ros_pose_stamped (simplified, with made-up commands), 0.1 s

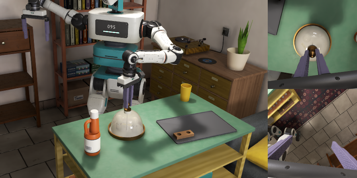R 278 -425 375, 0 0 -100, 0 -100 0, 128. L 535 211 157, -1 0 -100, 91 -41 0, 20. Base. Camera 1951 534 914, -89 -19 -42, -23 97 5
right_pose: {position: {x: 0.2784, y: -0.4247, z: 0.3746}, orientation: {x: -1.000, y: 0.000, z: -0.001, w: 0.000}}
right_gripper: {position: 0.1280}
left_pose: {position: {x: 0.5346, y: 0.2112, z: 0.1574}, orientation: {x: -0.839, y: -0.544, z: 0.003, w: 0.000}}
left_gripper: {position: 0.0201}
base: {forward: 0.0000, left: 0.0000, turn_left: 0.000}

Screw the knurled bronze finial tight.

right_pose: {position: {x: 0.2794, y: -0.4243, z: 0.3746}, orientation: {x: -1.000, y: 0.000, z: 0.000, w: 0.000}}
left_pose: {position: {x: 0.5357, y: 0.2116, z: 0.1567}, orientation: {x: -0.782, y: -0.623, z: 0.003, w: 0.000}}
left_gripper: {position: 0.0003}
